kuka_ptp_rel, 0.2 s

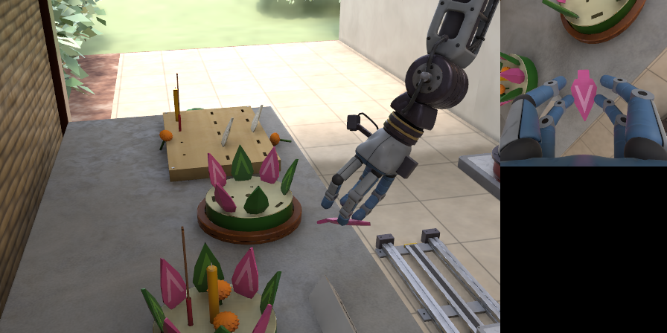R joints -23 18 138 -102 16 -94, 743 120 919, 51 -8 -86, -71 -60 -36, 50, tips 18 -33 146, 18 33 146, -18 25 151, -18 -24 151. Torso joints 392. Base. Camera 1043 886 1379, -16 -89 -43, -98 18 -2

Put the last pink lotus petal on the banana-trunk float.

PTP_REL {A1 1.43, A2 -1.94, A3 -1.56, A4 20.54, A5 -2.07, A6 -8.72}
GRIP(50.0)
